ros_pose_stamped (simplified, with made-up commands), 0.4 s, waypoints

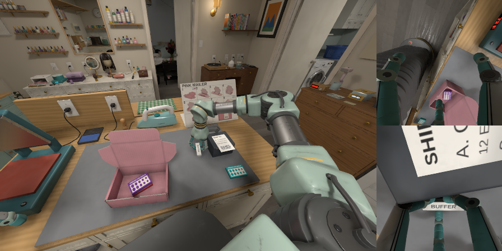R 493 -346 888, -2 -3 -100, -56 83 -1, 25, tips 0 -18 145, 15 9 145, -23 12 147. L 333 291 1108, 0 0 -100, 77 64 0, 142, tips 0 82 147, 71 -41 147, -71 -41 147. Base. Head -30 37. Camera 100 -44 1413, 69 -40 -60, -50 -87 0
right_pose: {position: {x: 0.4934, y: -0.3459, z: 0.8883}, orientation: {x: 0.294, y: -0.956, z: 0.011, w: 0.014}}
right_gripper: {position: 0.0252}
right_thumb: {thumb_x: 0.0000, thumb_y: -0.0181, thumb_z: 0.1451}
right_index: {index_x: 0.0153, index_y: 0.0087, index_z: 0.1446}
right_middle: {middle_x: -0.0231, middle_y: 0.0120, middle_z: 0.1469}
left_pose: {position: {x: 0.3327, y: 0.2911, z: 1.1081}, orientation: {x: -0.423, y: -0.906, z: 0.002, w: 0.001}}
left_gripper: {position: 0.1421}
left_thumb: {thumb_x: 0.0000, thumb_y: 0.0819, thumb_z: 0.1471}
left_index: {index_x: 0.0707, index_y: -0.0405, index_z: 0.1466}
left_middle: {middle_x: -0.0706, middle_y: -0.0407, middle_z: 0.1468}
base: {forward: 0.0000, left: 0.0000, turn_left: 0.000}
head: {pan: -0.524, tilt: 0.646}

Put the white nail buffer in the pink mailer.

right_pose: {position: {x: 0.4888, y: -0.3263, z: 0.9294}, orientation: {x: 0.290, y: -0.957, z: 0.010, w: 0.014}}
right_gripper: {position: 0.0083}
right_thumb: {thumb_x: 0.0000, thumb_y: -0.0141, thumb_z: 0.1431}
right_index: {index_x: 0.0104, index_y: 0.0069, index_z: 0.1426}
right_middle: {middle_x: -0.0097, middle_y: 0.0046, middle_z: 0.1414}
left_pose: {position: {x: 0.3326, y: 0.2910, z: 1.1081}, orientation: {x: -0.429, y: -0.903, z: 0.003, w: -0.001}}
left_thumb: {thumb_x: 0.0000, thumb_y: 0.0823, thumb_z: 0.1469}
left_index: {index_x: 0.0711, index_y: -0.0406, index_z: 0.1465}
left_middle: {middle_x: -0.0710, middle_y: -0.0408, middle_z: 0.1467}
base: {forward: -0.0001, left: 0.0003, turn_left: 0.000}
head: {pan: -0.511, tilt: 0.648}
